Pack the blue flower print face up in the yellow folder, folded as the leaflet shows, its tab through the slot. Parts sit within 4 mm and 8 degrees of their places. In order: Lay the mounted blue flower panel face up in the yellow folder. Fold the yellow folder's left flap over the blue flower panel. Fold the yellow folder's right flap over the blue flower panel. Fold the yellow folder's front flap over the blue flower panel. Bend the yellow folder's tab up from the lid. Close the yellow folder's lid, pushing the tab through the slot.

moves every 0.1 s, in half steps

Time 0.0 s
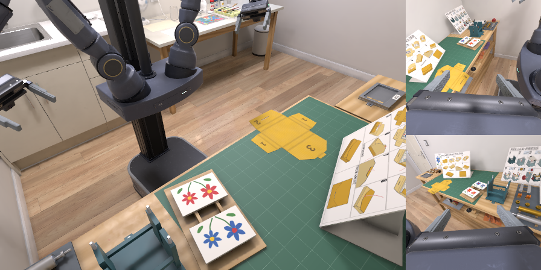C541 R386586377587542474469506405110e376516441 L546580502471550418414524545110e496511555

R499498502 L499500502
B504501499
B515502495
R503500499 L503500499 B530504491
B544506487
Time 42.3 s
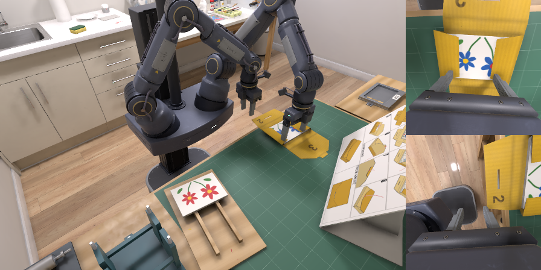C541 R543654460503600501552500414046e481545443 L582655421499600498586502551095e565549482

R496522505493500514500e524520540
R497514503495500509500e516514527
R497508501e506508519
Re501504515
R500500500
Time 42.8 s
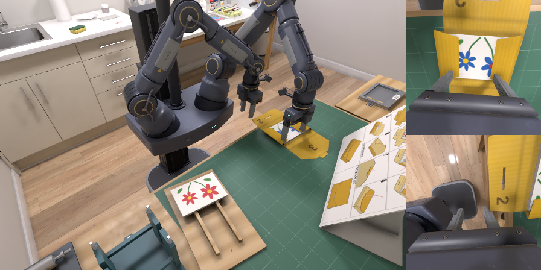C541 R543657460497600498552500414046e485549450 L582655421499600498586502551095e565549482

Re498502512
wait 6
R500500500
hold
hold
hold
R503500503 L502504507
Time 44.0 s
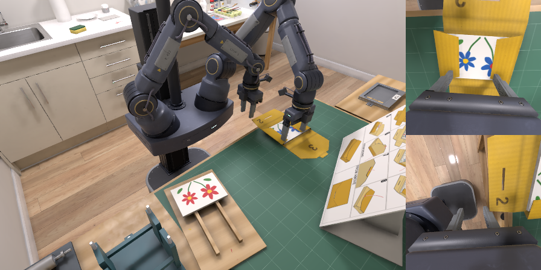C541 R543657460497600498552500414046e485549452 L582655421499600498586502551095e565549483

R507500505 L502498507
R509498505 L502492505
R507498505500502500500 L502490505
R505498504 L506488506
R503500503 L506490506
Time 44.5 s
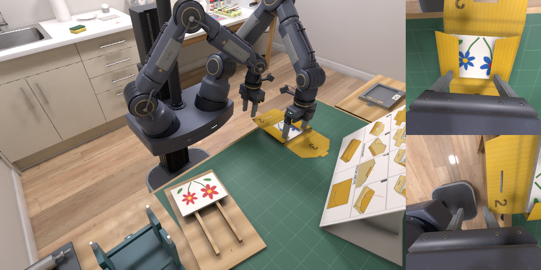C541 R546657461497600498551500414046e486550453 L584653422498600498586503551096e564549484

L507494505
L503496503
L501498503
hold
hold
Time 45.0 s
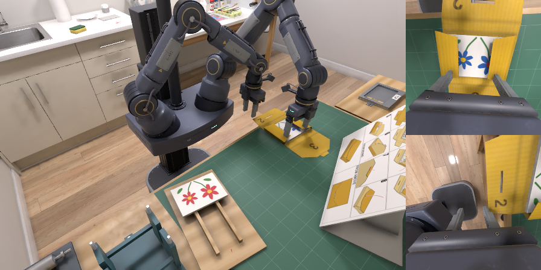C541 R546657461497600498551500414046e486550453 L585652423498600497586503552096e564549485

L498500499
hold
hold
hold
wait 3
L496498501
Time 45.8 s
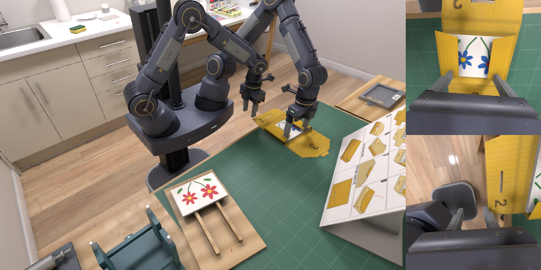C541 R546657461497600498551500414046e486550453 L585653423498600498586503552096e565549485

hold
hold
hold
R502486494499500496500 L498500499
R507476486499498491460
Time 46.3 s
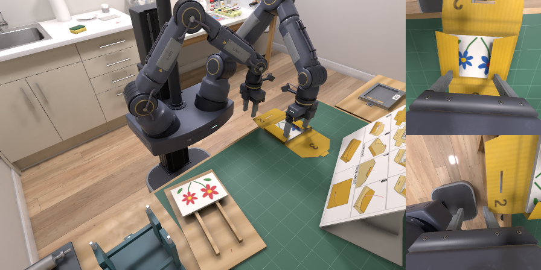C541 R546656461498600498551499414046e486550453 L585653423498600497586503551096e564549485

R518478473496496482460
R528488459495494473460
R533494455495494468500
R535498451493494468460
R534500453493494468500
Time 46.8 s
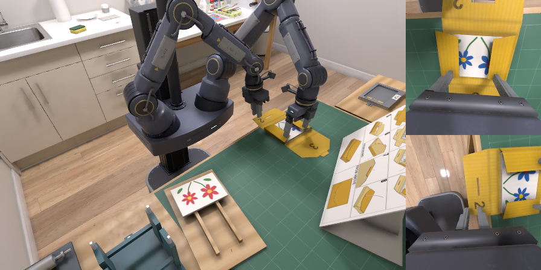C541 R554653451521598494553484417012e481546450 L585653423498600498586503551096e565549485

R534500453493494468500
R528498457494494470500
R523500466496494475500
R518508475496496482500
R510516484498498489500
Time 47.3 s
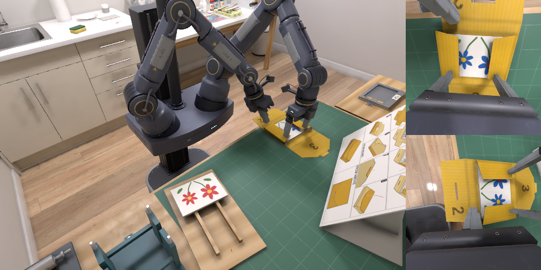C541 R562654441544589492551467421000e481546448 L585653423498600498586503552096e565549485

R502518494 L497504501
R499514497 L497510501501500498500
R498512499 L497512501501500496500
R498516499 L497510501501500496505
R498516499500500500500 L501506503
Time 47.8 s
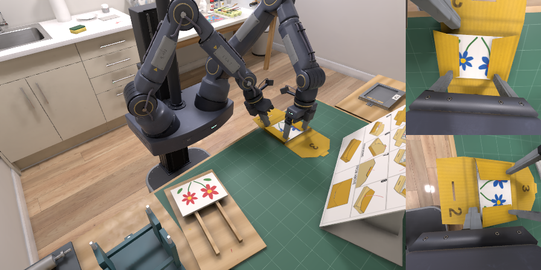C541 R562657440546588492551466421000e482547448 L585654423500600498586501552096e565549484

L505506504
L506506506
L510504508
L512506509
L512506509
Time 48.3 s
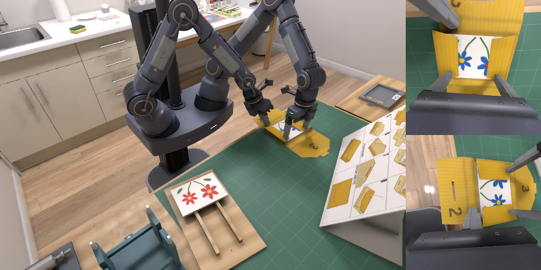C541 R562657440547588492550466421000e482547448 L586654424500600498586501552100e565549484

L512506509
L510508508
hold
hold
hold
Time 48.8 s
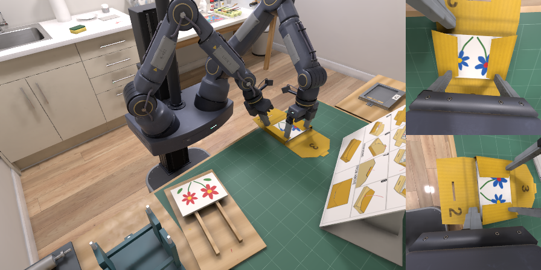C541 R562657440547588492550466421000e482547448 L587654424501600498586501552100e565549485

hold
hold
L505510504
L505510504499500502510
L506510506
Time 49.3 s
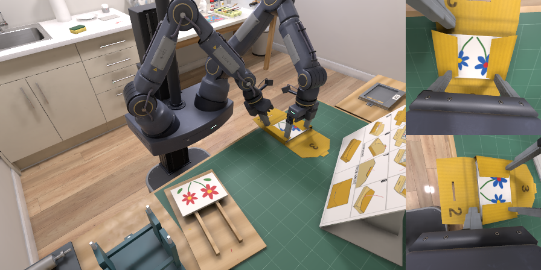C541 R562657440547588492550466421000e483547448 L587654424500600498586501552100e565549485

hold
L507512505
L503512503
L503512503499500502500
hold
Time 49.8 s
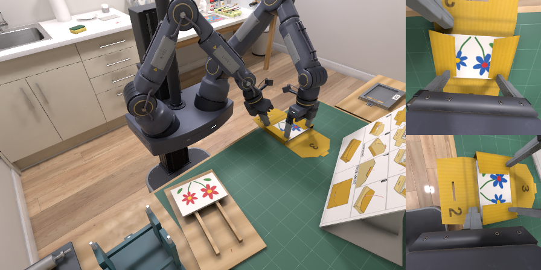C541 R562657440547588492550465421000e483547448 L588654425501600498586500552110e565549485

hold
hold
hold
R494498506501500504500 L499512502
R488484515503502510500e486492510
R474480537508504520500e483490511 L497510501
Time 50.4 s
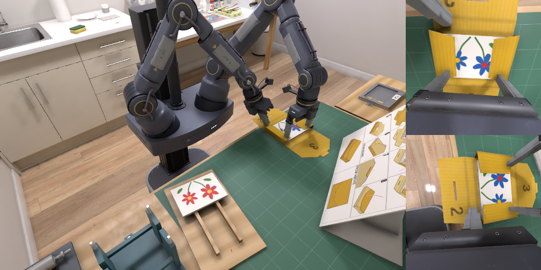C541 R561655441544589492551468420000e481546449 L588654425501600498586500552110e565549485

R463482555511506529540e486492510
R456490563511506534540e495498507
R455496565511506534540
R457500561511506534540
R461504556509506535527
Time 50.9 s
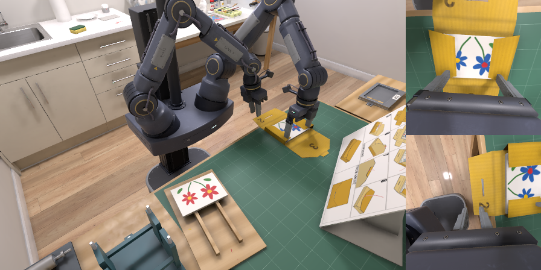C541 R551653457517599499553491415033e480546451 L588654425501600498586500552110e565549485

R473510539502504529500 L496512501
R483516524498502523500
R492516510496502516500
R497512503497500509500
R498508499
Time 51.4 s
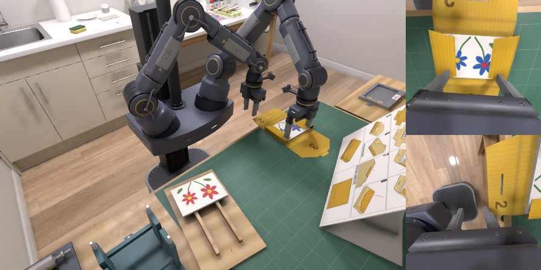C541 R547656463498600498551500414046e486551455 L588654425501600498586500552110e565549485

hold
R498500499500500500500
hold
hold
R499506497
R500510494
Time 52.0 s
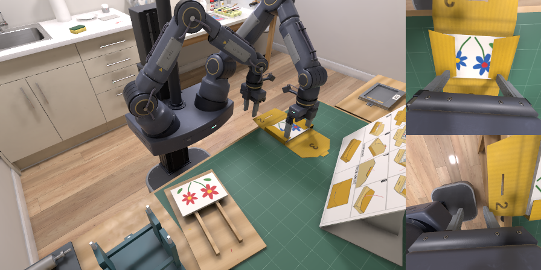C541 R547658462497600498552500414046e487551455 L588654425501600498586500552110e565549485

R503508492
R503502491501500498500
R503496492505502491500
R500492494507502486500
R499494496507500488500
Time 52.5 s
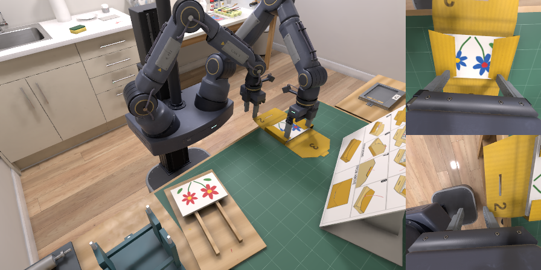C541 R547658461503600502551500414045e486550453 L588654425501600498585500552110e565549485

R501496496502500494500
hold
hold
R501496496507500486500
R501494496515500471500
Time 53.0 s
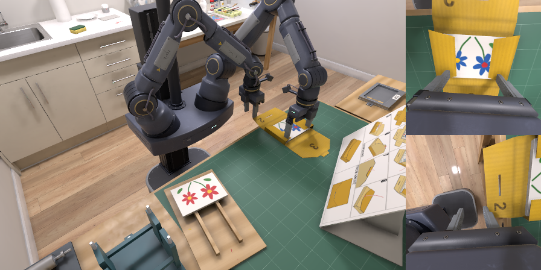C541 R548657461510599507551500414045e484548451 L588654425501600498585500552110e565549485

R502490494515500465500
R502488494511498464500
R502486494505494463500
R503484492498494465500
R503488492491496471500
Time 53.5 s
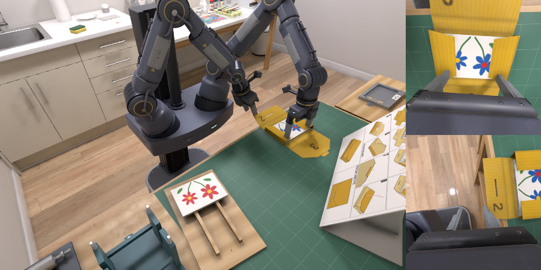C541 R548655460540591513554489416045e476542443 L588654425502600498585500552110e565549485

R505494493486498474500
R505494493483498477500
R506490494482498479500
R508484490483498481500
R511478487489498483500
